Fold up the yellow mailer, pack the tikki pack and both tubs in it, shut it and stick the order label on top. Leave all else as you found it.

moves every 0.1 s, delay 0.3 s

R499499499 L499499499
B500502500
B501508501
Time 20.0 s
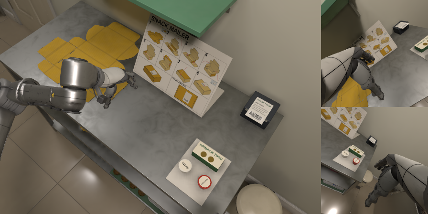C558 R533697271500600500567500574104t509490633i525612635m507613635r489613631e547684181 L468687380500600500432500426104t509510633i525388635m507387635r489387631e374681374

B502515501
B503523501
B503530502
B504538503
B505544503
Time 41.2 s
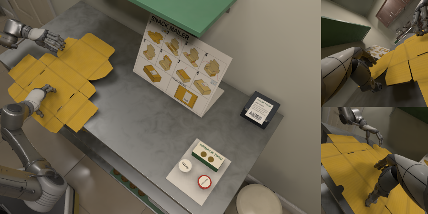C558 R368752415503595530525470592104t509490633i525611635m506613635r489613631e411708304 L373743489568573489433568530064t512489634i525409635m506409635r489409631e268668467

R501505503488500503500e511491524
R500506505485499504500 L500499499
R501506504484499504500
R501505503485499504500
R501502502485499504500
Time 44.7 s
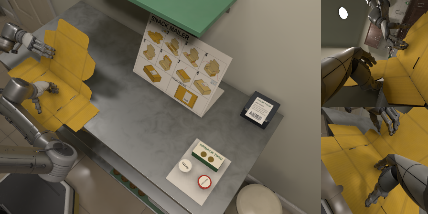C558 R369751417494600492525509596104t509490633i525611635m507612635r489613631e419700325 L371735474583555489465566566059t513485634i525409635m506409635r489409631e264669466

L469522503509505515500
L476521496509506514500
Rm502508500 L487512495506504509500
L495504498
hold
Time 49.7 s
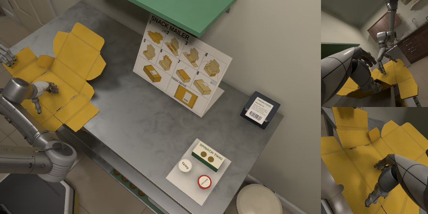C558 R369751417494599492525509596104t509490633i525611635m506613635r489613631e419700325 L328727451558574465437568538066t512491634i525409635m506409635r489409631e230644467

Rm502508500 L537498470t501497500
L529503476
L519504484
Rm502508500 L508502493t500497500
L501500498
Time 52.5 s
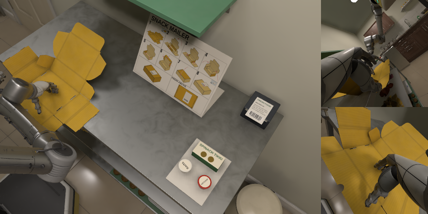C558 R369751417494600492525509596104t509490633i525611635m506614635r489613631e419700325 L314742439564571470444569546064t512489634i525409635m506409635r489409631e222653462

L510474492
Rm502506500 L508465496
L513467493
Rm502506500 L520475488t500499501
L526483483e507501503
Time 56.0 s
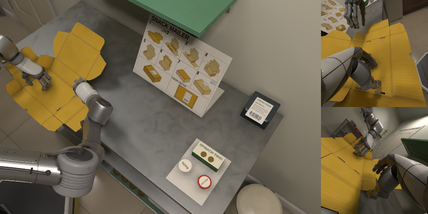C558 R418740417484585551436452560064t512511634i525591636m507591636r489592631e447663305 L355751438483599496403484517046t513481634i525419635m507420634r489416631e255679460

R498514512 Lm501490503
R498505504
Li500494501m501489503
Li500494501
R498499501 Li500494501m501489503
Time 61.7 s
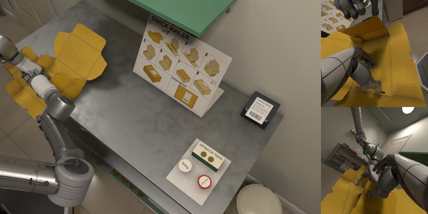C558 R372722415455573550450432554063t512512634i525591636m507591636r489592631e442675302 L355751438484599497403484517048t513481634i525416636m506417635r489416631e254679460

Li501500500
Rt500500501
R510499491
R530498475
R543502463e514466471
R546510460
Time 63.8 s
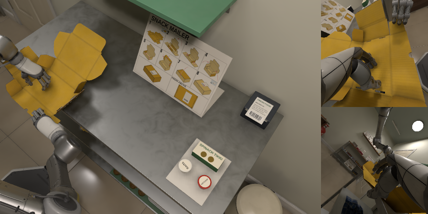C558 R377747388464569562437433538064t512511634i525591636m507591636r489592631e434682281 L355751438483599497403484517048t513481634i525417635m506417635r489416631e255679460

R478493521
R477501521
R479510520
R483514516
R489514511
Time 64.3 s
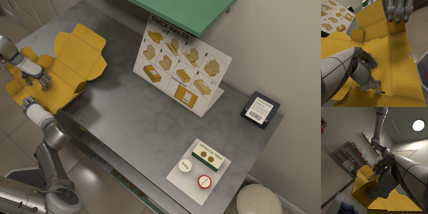C558 R368739397464569562437433538065t512510634i525591636m507591636r489592631e434684285 L355751438483599497403484517048t513481634i525417635m506418635r489416631e255679460

R499503501
R510488489t500501499
R516483480501501500500t500498499i500502500m500503500r500502500
R515490475503504500500t500497500
R502499475505508501500t499496500i500503500m500503500r500502500
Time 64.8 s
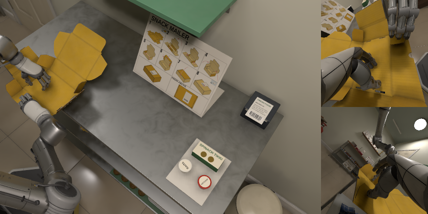C558 R363743402464569562437433538063t512512634i525591636m507591636r489592631e430691291 L355751439484599497403484517048t513481634i525417635m507417635r489416631e255679460

R483506478508512502500t499494501i500505500m500505500r500505500
R472510483511515502500t500498500i500502500m500502500r500502500
R471513488512517501500t499496500i500504500m500504500r500504500 Lm500478503
R475516496511518501500
R481519505511518501500t499494500i500506500m500506500r500506500
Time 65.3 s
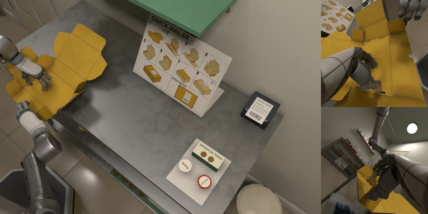C558 R363740390472563573443428540075t511505634i525596636m507596636r489596631e422693272 L355751438483599497403484517048t513481634i525417635m506418635r489416631e254679460

R487520514511517501500t500498500i500502500m500502500r500503500
R492519519510516501500t499496500i500504500m500505500r500505500
R499514521507512501500t499494500i500506500m500507500r500506500 Lm501480504
R508506520503506501500t499491500i500510500m500510500r500509500
R511500516t499492499i500505500m500508500r500508500
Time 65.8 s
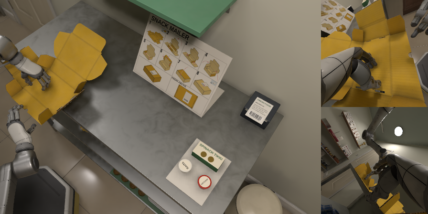C558 R353749393496545589457418539084t510501634i525601636m507601636r489602631e381712260 L355751439484599497403484517048t513481634i525417635m506416635r489416631e255679460

R506500507i500505499
Lm500480504
hold
hold
Lm499480504
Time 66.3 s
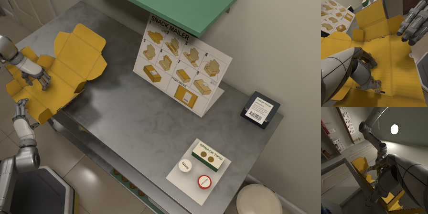C558 R357751401503541591461416539104t509490633i525611635m507612636r489612632e371717267 L355751439484599497403484517048t513481634i525417635m507417635r489416631e255679460

hold
R501499499
hold
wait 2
R501485501502500498500
R502471503503500498500 Lm500480504
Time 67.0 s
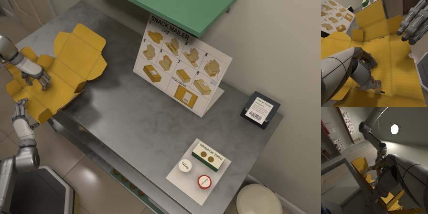C558 R357751400503541591461416539104t509490633i525613635m507612636r489613632e371717266 L355751439484599497403484517048t513481634i525417635m506417635r489416631e255679460

R506471507497500504500
R509477512489500510500
R511482514485500514500t501505501
R511487514483500515500t501507502 Lm501482504
R510492515482502514500t501508503
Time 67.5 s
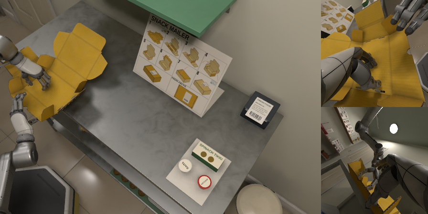C558 R358741403502544590464416541104t508485631i525613635m507612636r489613632e372716265 L355751439484599497403484517049t513481634i525417635m506416635r489416631e255679460

R511495515482505512500t501508503
R510499514481509510500t501510503 Lm501483504
R509502513481512507500t502511503e449513525
R509503513481512505500t502511503e447512532
R509504513480512505500t501510503e462509537
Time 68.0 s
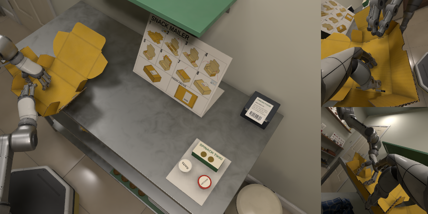C558 R364738409491569571488428569104t508485631i525613635m507612636r489613632e370718269 L355751439484599497403484517049t513481634i525417635m506416635r489416631e255679460

R509506512479512504500t501510503e485507537 Lm502485503
R510508510478511502500e504506537
R510510510478510501500t502512503e517506539
R510510510478509502500e528504540 Lm502486503
R508510510477507503500t502512503e539500541 Lm502487503
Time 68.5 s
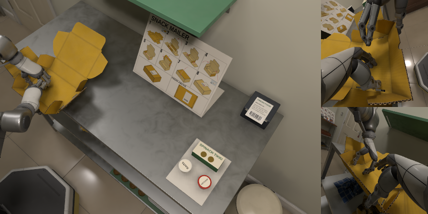C558 R369741413495591542513459590104t508488632i525613635m507612636r489613632e351724285 L355751439484599498403485517049t513481634i525417635m506415636r489416631e255679460

R508510508477504505500t502511503e546496542
R508510507478502506500t502511503e548493540 Lm502488503
R507510506480502506500t501510503e544490536
R506509505485501504500e533490528 Lm502489503
R505508503489500504500t502511503e523492520
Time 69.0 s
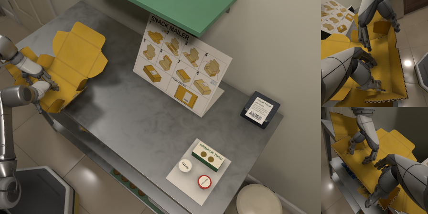C558 R372745415492600505526497596104t509488632i525613635m507612636r489613631e367724306 L355751439484599498403485516049t513481634i525417635m506414636r489416631e255679460

R505509503489500507500e522491519 Lm502490504
R506509504489499509500t502512503e524489520 L497504497t500503500i500498500m502487503r500498500
R505508503492499507500e517492513 L497483498498501503500t499506500i500494500m503483503r500494500
Rt501509502m499503500 L496460501496500502500t499509500i500491500m503480501r500491500
Rt501506501m498506500r500502500 L490446511491495498500t498510500i500490500m500492498r500490500
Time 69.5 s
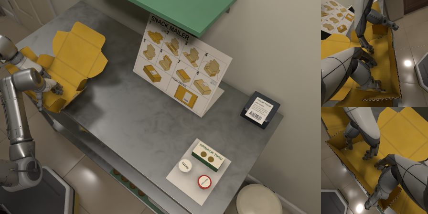C558 R374747416480595476527529592104t508486632i525613635m507611635r489613632e384720321 L355751439484599498403485516050t513481634i525417635m506414636r489416631e255679460

R500509497t501505501 L482447520485489495500t498511500i500489500m498500497r500490500
Rm497508500r499503500 L476454527481485493500t498511500i500489500m498501498r500489500
L475461530479483492500t498511500i500490500m499497499r500489500
Rm497508500r499503499 L478471531479482492500t498510500i500490501m499492500r500490500
Rm497509500 L481480533479481493500t499509499i500492500m499491500r500492500
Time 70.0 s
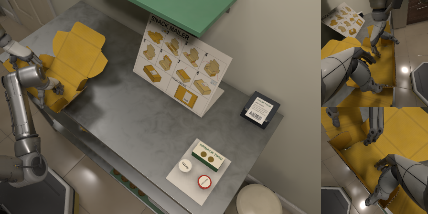C558 R375747417477593473526533591104t509491633i525613635m508609635r489612632e388718324 L349729444489597481401490508080t511495634i525402635m508397636r489402631e246667465

Rm497510500 L486491534480481495500m500494500r500494500
L489500533480481497500i500498499
Rm497511500r500502500 L490504533480480498500
Rm496512500 L491505533480480498500
L490506532481480498500
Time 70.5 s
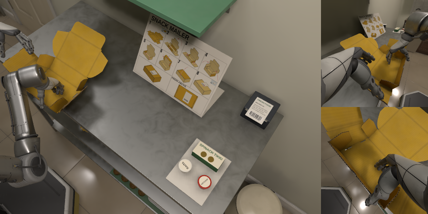C558 R375747417477593473525533591104t509491633i525613635m507609635r488614631e388718324 L340718460513583446403499475104t509510633i525389635m506388635r489388632e227654463

Rm496513499r501501500 L490507531481480498500
Rm496514499 L491507531481480497500
L491507531481480497500
Rm497515499 L491506531480480498500e498509495
Rm497516498r500499500 L493508529481481498500e502509497
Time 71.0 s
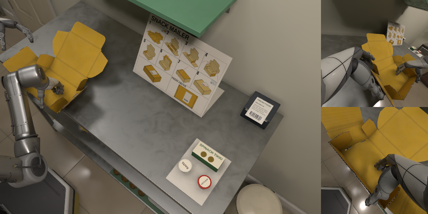C558 R375747417477594473525532591104t509491633i525613635m507609636r488615631e388718324 L336719476537561430416489446104t509510633i525388634m507387635r489387632e222659459

Rm497517498 L501519527483482498500
L511531523485485499500
Rm497518498r500499500 L524541515491491499500
L531544507
Rm496519497 L522529501
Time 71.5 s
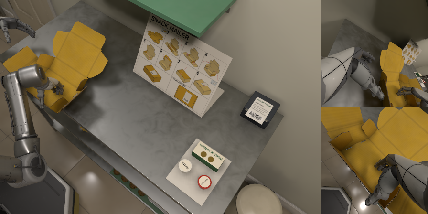C558 R375747417477594473525532591104t509492633i525613635m506610636r489614631e388718324 L333724492565532432439469427104t509510633i525388634m507387635r489387632e223667457

Rm497518497 L509510499
L501501499501499501500
hold
hold
Rt500501500m499510499
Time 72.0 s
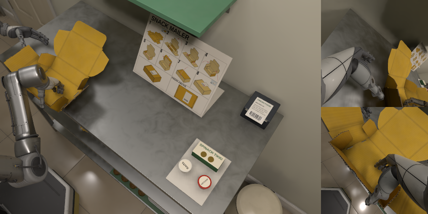C558 R375747417477594474526531591104t509493633i525613635m506615635r489613631e388718324 L343740497571526434444464425104t509510633i525388634m507387635r489387632e237680455

Rm499507500
Rm499505500 L501499499
Rt500502501m500504501
Rm500503501 L501499499
Rm500502501
Rt500502500m500500502
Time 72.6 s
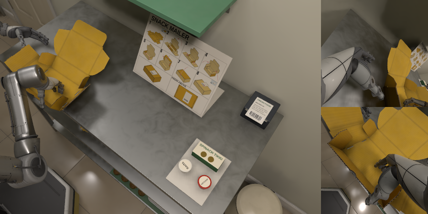C558 R375747417478594475526531592104t509493633i525613635m505619634r489613631e388718323 L343740497571526435445464425104t509510633i525388634m507387635r489387632e237680455

Rm500499502
Rm500498502
Rm500497502
Rm501496502
Rm501495503
Rm501494503
Rm500493503
Rm500492503
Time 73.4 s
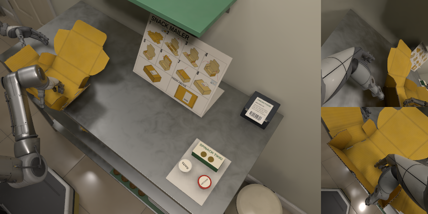C558 R375747418478594475526530592104t509493633i525613635m506618634r489613631e388718323 L343740497571526435445464425104t509510633i525388634m507387635r489387632e237680455

Rm500491503
Rm500490503
hold
Rm501489503
Rm501488503
Rm501487503
Rm500486503
hold
Rm500486502
Rm500487502
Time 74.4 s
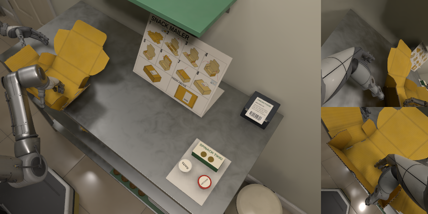C558 R375747418478594475527531591104t509493633i525613635m507617635r489613631e388718323 L343740497571526435445464425104t509510633i525388634m507387635r489387632e237679455

hold
Rm499494502
Rm499500501
Rm499503500r499499501
Rm499505500
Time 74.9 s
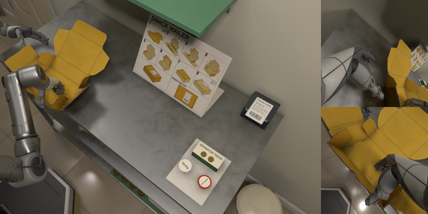C558 R375747417477594474526532591100t509493633i525613635m507603636r489614631e388718324 L343740497571526435445464425104t509510633i525388634m507387635r489387632e236679455

Rm498507500r499498501
Rm498509499
Rm498510499
Rm499512499
Rm499513499r499497502
Rm499514498r499496502
Rm499515498
Rm500515498
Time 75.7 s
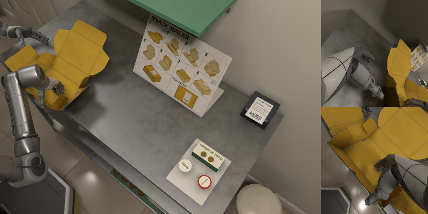C558 R375747417477594473526532591100t509493633i525613635m506605636r489615631e388718324 L343740497571526435445464425104t509510633i525388634m507387635r489387632e237680455

Rm500515498
Rm500516498r499495501
Rm500516498
Rm500517498
Rm500518498
Rr500501500
Rm500519497r501503499
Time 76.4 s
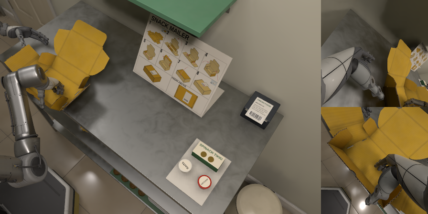C558 R375747417477594474526532591102t509493633i525613635m506609635r488612632e388718324 L343739497571526435445464425104t509510633i525388634m507387635r489387632e237680455

hold
Rm500520497r501503499
Rm500520497r500501500
Rm500521497
Rm500522497
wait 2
Rm500521496
hold
Rm500517497
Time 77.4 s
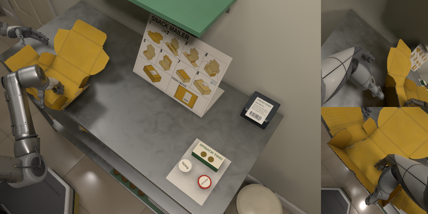C558 R375747417477594474526532591103t509494633i525613635m507612635r489613631e388718324 L343739497571526435445464425104t509510633i525388634m507387635r489387632e237680455

Rm499514497
Rm499511498
Rm498509499
Rm498507500
Rm498506500
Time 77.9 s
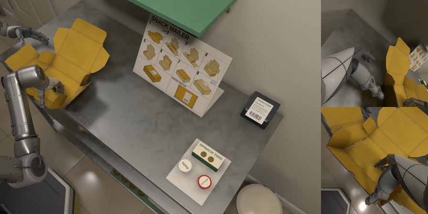C558 R375747417477594475526531591104t509494633i525613635m508620634r489613631e388718323 L343739497571526435445464425104t509510633i525388634m507387635r489387632e237680455

Rm498505501
Rm498504501
Rm498502501
Rm498501501
Rm498500502
Rm498499502
Rm498498502
Rm498497502
Rm497496502
Rm497495502
Rm497494503
R501511496495498502500t501505502i500494501m499491502r500497500
R502511497494496502500t501504501i500493501m500490501r500495500e510495507
R503511498493494502500t501504501i500494500r500495500e517492510
R504511498493493502500t500503501i500496500r500495500e518490510
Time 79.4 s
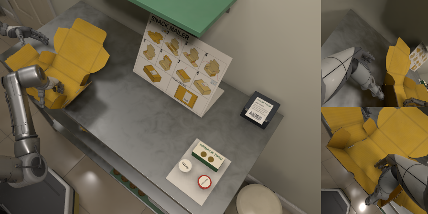C558 R375747418477594475526530592104t509493633i525613635m507618634r489613631e388718323 L343740497571526435445464425104t509510633i525388634m507387635r489387632e237680455

R504510498494493503500m500491502r500495500e516491509
R504510498494492503500m500490502
R504510498495493502500t501517504i500495501m500493503r500496500
R503510497t501530504i499489501m500491503
R502510496496498502500t502538503i499485501m500490503
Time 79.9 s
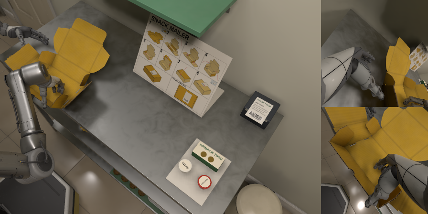C558 R376747419480593470517533593104t509488632i525604636m506612633r489606631e395714326 L343740497571526435445464425104t509510633i525388634m507387635r489387632e237679455

Rt501531501
Rt500522501i500496500r500498500
Rt499510501i500505500m500501501 L493491500500499500500t501495501i499507501m500503500r500503500
Rt499504500i501509499m500504500 L477472500500496500500t501492501i499510501m500507500r500506500e467475502
Rt499502500i501509499 L467458497502496501500t502490501i500512501m500509500r500509500
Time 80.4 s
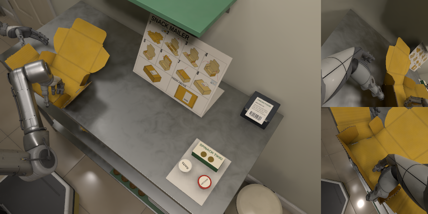C558 R377747419481592466511536593079t511502635i524590637m507603635r489602631e398713328 L343739497571526435445464425104t509510633i525388634m507387635r489387632e237680455

Rt499502500i501506499m499507500 L469455489506500501500t502490500i500510500m500510500r500510500
Rt499501501i500504500 L481462482511507502500t502491500i500510500m500510500r500511500
Rt500501501i500503500m500508501 L498476476516515503500t501491500i500510500m500511500r500511500
Rt500501501 L512487472518520504500t502491500i500511500m500511500r500510500
Ri500501500 L516492471519521504500t502491500i500505500m500511500r500510500
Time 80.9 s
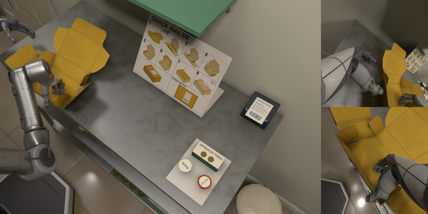C558 R377748419481592465511537592084t510499634i525598636m507598635r489600631e398713329 L332725495573530439448466421083t511498634i525402636m507397635r489397632e220665456

L515492471519521504500t501491500i500505500m500505500r500505500e509486510
Rt500505501 L515493469520520505500t500497500i500503500m500505500r500505500
Rt500506501i500501500 L515493469520520505500t500498500m500504500r500504500
Rt500507501i500500499 L515493468519521504500t500497500i500503500m500503500
Rt500506501 L515492468519521504500t500500499i500501500r500501500
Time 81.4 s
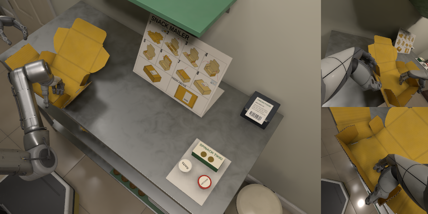C558 R377748419481592466512537592089t509494634i525600636m507598635r489599631e397713328 L334718481549556433425487435054t513484634i525414636m507413636r489413632e219656459

Rt500505501 L515493468520520504500t500499500
Rt500504501i500501501 L516496468520520505500i500499500
Rt500503501 L519501468519519506500
Ri500501500 L523510470519519507500
Rt500505501 L527521471520518509500
